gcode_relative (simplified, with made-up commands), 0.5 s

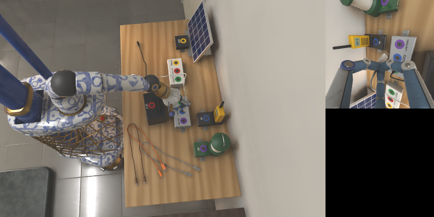R 643 -121 961, 58 -11 -81, -69 46 -56, 0, tips 0 -10 133, 5 2 131, -7 6 133. Base. Camera 519 -564 2034, 2 38 -93, 100 -10 -2

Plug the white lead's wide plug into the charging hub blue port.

G91 G1 X0.1 Y18.3 Z-39.9 A23.2 B-4.4 C-18.4 S0.4
M100 (thumb) 0.0 -0.8 1.0
M100 (index) 0.5 0.5 0.5
M100 (middle) -0.9 0.2 1.0
